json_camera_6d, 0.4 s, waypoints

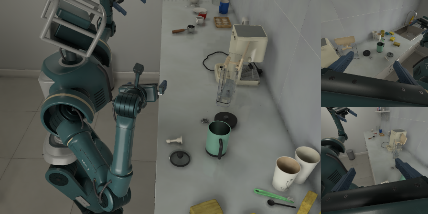R -46 -74 1020, 20 -32 92, 97 -3 -22, 110. L -118 -449 1370, 70 68 -20, -69 59 -42, 110. Base. Camera 986, 1 -79 -62
{"right": {"position": [-0.046, -0.074, 1.020], "rotation": [-0.096, -0.946, -0.310, 0.974, -0.026, -0.223], "gripper": 0.110}, "left": {"position": [-0.118, -0.449, 1.370], "rotation": [0.173, -0.436, -0.883, -0.691, 0.585, -0.424], "gripper": 0.110}, "base": [0.000, 0.000, 0.000]}

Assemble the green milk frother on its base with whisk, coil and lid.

{"right": {"position": [-0.048, -0.073, 1.019], "rotation": [-0.099, -0.945, -0.311, 0.974, -0.027, -0.225], "gripper": 0.110}, "left": {"position": [-0.121, -0.450, 1.369], "rotation": [0.171, -0.435, -0.884, -0.690, 0.587, -0.422], "gripper": 0.110}, "base": [0.001, 0.001, 0.000]}
